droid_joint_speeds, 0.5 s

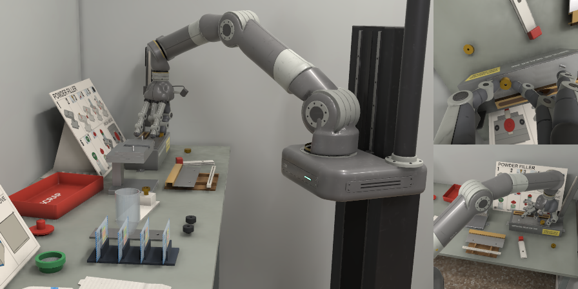R joints 64 53 -4 55 -19 88 -143, 361 -644 99, 3 4 -100, 65 75 5, 23, tips 0 -25 175, 30 109 170, 0 22 177, -30 110 169. Torso joints 691. Base. Camera 819 1273 493, -32 -92 -22, -94 33 2

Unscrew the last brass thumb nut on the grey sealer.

[-0.23, -0.07, -0.43, 0.18, 0.43, -0.19, 1.78, 0.82, 0.000, -0.003, 0.002, 0.000, 0.032, -0.026, 0.000, 0.002, 0.003, 0.000, 0.029, -0.026, 0.001, 0.000, 0.000, 0.000]
